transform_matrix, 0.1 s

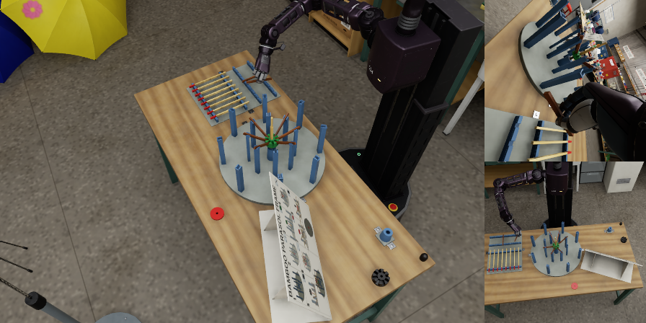R 481 -301 137, 36 -9 -93, 29 96 2, 3, tips 13 31 105, 20 46 106, 5 47 105, -8 35 51, -18 34 46. Base. Camera 889 922 1310, -14 -57 -81, -95 31 -6
matrix: -0.887 0.292 0.357 0.481 0.277 0.956 -0.093 -0.301 -0.369 0.016 -0.929 0.137; gripper: 0.003; thumb: 0.013 0.031 0.105; index: 0.020 0.046 0.106; middle: 0.005 0.047 0.105; ring: -0.008 0.035 0.051; little: -0.018 0.034 0.046
base: 0.000 0.000 0.000

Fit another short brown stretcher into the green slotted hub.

matrix: -0.843 0.454 0.290 0.490 0.436 0.891 -0.127 -0.256 -0.316 0.019 -0.949 0.167; gripper: 0.000; thumb: 0.014 0.037 0.103; index: 0.019 0.043 0.104; middle: 0.005 0.045 0.104
